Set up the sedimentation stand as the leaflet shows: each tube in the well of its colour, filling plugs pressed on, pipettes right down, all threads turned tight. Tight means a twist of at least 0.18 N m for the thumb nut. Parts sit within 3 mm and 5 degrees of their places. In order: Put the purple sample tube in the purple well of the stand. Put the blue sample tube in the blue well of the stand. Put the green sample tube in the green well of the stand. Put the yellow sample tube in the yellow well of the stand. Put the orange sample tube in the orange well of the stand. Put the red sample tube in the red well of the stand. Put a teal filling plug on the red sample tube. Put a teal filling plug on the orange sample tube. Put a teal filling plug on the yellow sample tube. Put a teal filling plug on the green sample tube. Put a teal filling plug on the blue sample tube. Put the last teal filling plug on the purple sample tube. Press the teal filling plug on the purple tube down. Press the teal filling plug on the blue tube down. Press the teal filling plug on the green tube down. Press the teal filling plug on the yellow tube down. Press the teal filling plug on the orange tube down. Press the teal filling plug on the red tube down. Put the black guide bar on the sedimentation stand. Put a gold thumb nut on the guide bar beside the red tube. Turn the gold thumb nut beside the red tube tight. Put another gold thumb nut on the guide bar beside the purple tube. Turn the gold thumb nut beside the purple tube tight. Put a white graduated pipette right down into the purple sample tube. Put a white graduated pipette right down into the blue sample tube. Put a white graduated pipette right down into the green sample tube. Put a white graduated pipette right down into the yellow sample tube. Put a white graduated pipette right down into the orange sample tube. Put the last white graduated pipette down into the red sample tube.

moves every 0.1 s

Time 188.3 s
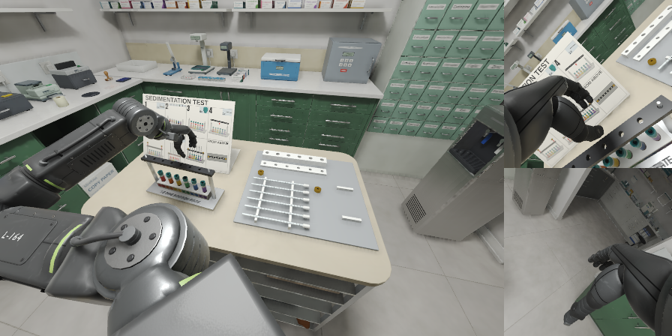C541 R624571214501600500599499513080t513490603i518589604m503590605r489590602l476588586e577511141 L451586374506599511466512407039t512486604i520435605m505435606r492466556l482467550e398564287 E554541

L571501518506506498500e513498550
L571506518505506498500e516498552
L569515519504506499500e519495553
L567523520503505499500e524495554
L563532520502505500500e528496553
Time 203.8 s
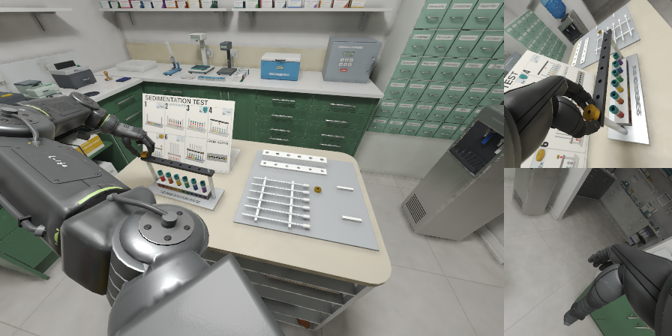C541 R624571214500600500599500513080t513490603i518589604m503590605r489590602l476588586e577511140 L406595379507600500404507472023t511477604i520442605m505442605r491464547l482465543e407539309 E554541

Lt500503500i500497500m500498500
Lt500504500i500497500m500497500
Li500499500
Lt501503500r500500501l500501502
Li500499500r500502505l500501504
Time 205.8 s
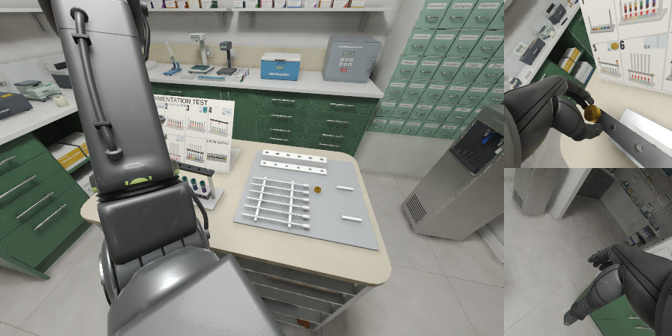C541 R624571214501600500599499513080t513490603i518589604m503590605r489590602l476588586e576511140 L406595379502600499580498440032t512483604i520438605m505438605r492466556l482467550e454497322 E554541

L499501500500426502500e540522534
L498499499500425502500e506522523
L497499499500425502500e479524516
L498498499500425502500e460529513
L498498499499429501500e453534513
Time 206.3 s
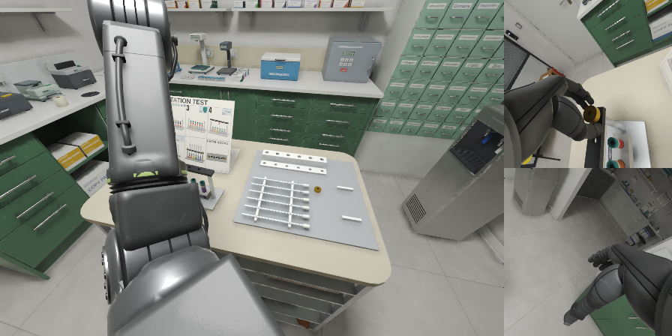C541 R624571214500600500599500513080t513490603i518589604m503590605r489590602l476588586e576511140 L406595379501600501593499538032t512483604i520438605m505438605r492466556l482467550e458506332 E554541

L499498499499434501500
L500498498499449500500
L501498498499468500500
hold
hold
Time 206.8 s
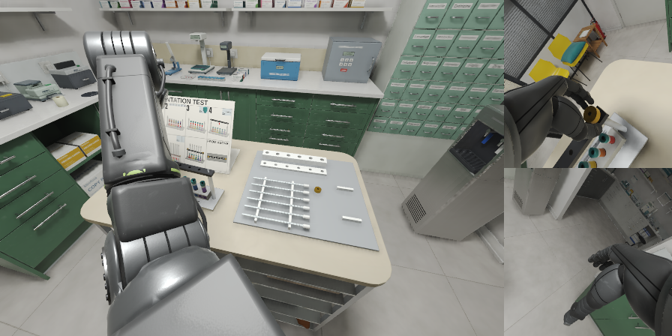C541 R624571214500600500599500513080t513490603i518589604m503590605r489590602l476588586e577511140 L406595379500600500559500581032t512483604i520438605m505438605r492466556l482467550e449517336 E554541

hold
hold
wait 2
Lt500497500i500503500m500503500
Lt500496500i500505500m500505500
Lt500496500
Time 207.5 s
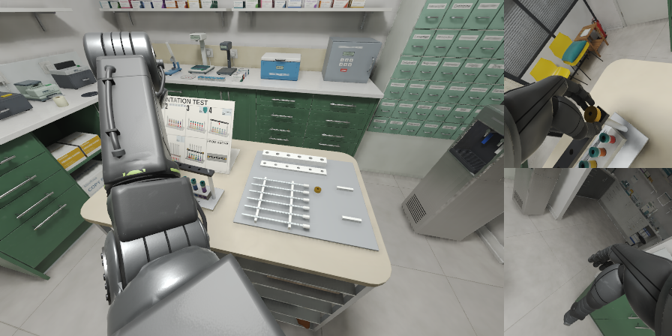C541 R624571214500600500599500513080t513490603i518589604m503590605r489590602l476588586e576511140 L406595379500600500559500581026t512480604i520441605m505442605r492466556l482467550e448518336 E554541

Lt500496500i500505500m500505500
Lt500499500i500505500m500505500
Li500501500m500501500
Lt501494499i500501499m500502499r500500499l500500499
Lt501489498i499503499m500503498r500500497l501500498
Lt501488497i499504499m500504498
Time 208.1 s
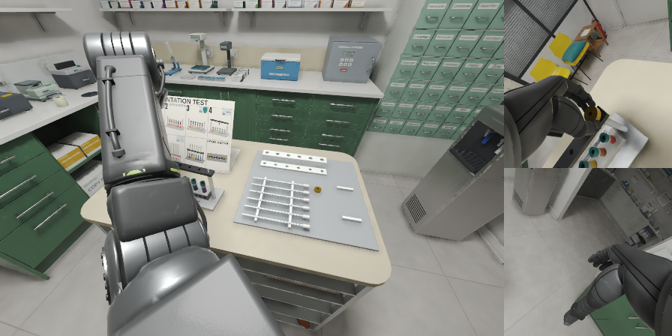C541 R624571214500600500599500513080t513490603i518589604m503590605r489590602l476588586e577511140 L406595379500600500559500581021t513478604i520445605m506444605r492466554l482467548e448518336 E554541

Lt501488497i499506499m499506498l501500498
Lr500500498l501500498
Lt500491498i500505499r500500498
L500499499500503500500t500493498i500504499m500504499r500500498l500500498
L500499499500512500500r500500498l500500498
L500499499500524500500t500492498r500500498
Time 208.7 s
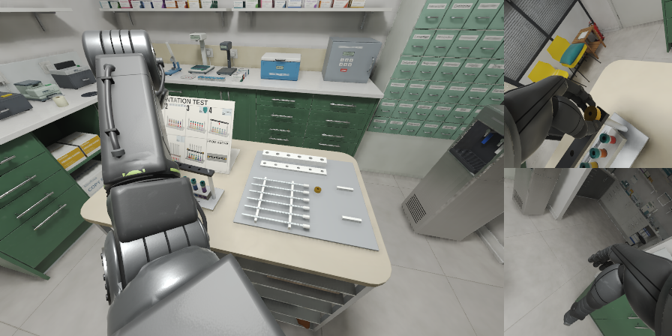C541 R624571214500600500599500513080t513490603i518589604m503590605r489590602l476588586e577511140 L406595379500600500564500577020t513478604i520445605m505445605r492466550l483467545e449517336 E554541

L500499498500539500500r500500498l500499499
L500499498500551500500
L500499498500560500500t500491498m500505498r500499498l500499499
L500499498500564499500t500490498i499505499e505466472
L500499498500566499500t500488497m500505498l500499499
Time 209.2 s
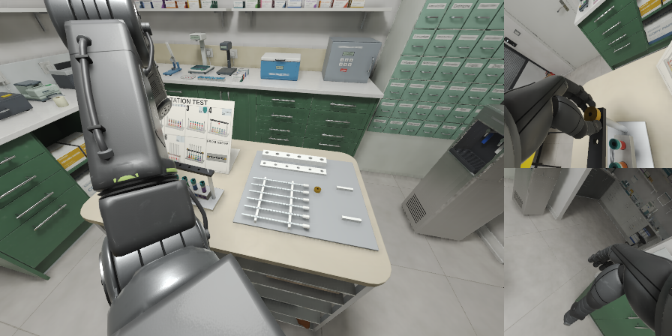C541 R624571214500600500599500513080t513490603i518589604m503590605r489590602l476588586e576511140 L406595379500600500599500514020t513478604i520446605m505445605r492465548l482466544e451505328 E554541

L501499498500567500500r499499499
L501500498500567500500
L501500497500566500500
L501500497500561499500e495491487
L500499497499555499500
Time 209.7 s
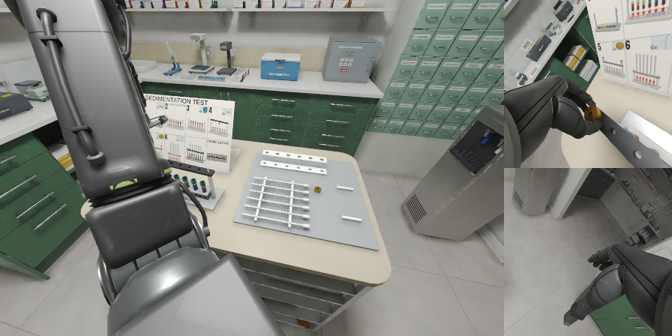C541 R624571214500600500599500513080t513490603i518589604m503590605r489590602l476588586e576511141 L406595380500600500573501431020t513478604i520445605m505445605r491465547l482465543e449497319 E554541

L500500497499553500500
L499500498500556500500
L499500498501561500500
L499500498500564500500
L499500498500566500500
